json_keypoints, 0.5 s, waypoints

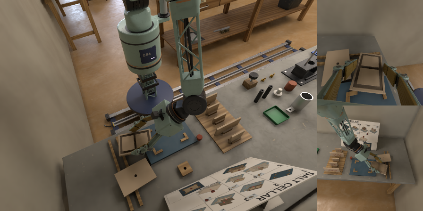R 742 -327 872, -21 -73 -65, -96 27 1, 105. Camera 1120 -336 1575, -57 21 -79, 43 90 -7
{"arm": {"points": [767.2, -239.3, 950.4, 802.1, -343.8, 871.7, 681.5, -309.6, 872.6]}}

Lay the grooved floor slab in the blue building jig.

{"arm": {"points": [760.7, -116.8, 948.4, 812.3, -212.5, 872.0, 698.5, -204.9, 870.9]}}
